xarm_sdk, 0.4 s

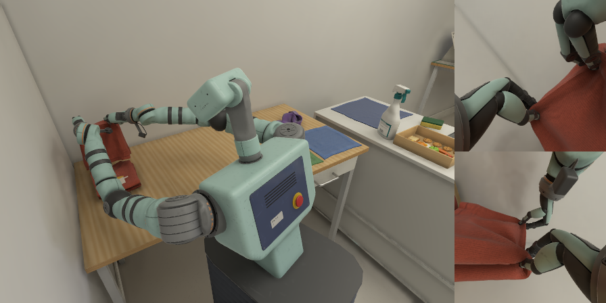R 797 103 1025, 87 -3 -49, 26 87 41, 1, tips 14 30 105, 18 43 106, 8 44 106. L 838 215 1020, 69 -10 -72, -73 -4 -69, 2, tips 9 -27 105, 18 -40 105, 3 -43 107. Base. Camera -291 461 1523, 61 -58 -55, -71 -71 -4
right.set_servo_cartesian([796.9, 102.5, 1025.4, 140.1, 50.5, 130.5])
right.set_gripper_position(13)
right.move_thumb(13.9, 30.0, 104.7)
right.move_index(18.2, 43.4, 105.9)
right.move_middle(7.5, 44.2, 105.7)
left.set_servo_cartesian([837.7, 215.5, 1019.9, -136.3, -5.8, -92.2])
left.set_gripper_position(25)
left.move_thumb(8.7, -26.9, 104.5)
left.move_index(18.1, -40.4, 105.0)
left.move_middle(2.9, -43.4, 107.5)
base.move(0.0, 0.0, 0.0)

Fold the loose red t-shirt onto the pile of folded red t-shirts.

right.set_servo_cartesian([814.7, 97.8, 1029.5, 131.1, 55.3, 123.5])
right.set_gripper_position(0)
right.move_thumb(17.3, 64.1, 85.2)
right.move_index(15.1, 18.5, 92.3)
right.move_middle(4.3, 32.8, 99.1)
left.set_servo_cartesian([849.5, 212.2, 1023.6, -134.0, -5.9, -92.4])
left.set_gripper_position(0)
left.move_thumb(17.1, -63.9, 85.6)
left.move_index(13.9, -17.0, 90.8)
left.move_middle(4.9, -26.4, 97.3)
base.move(-0.1, 0.0, 0.0)
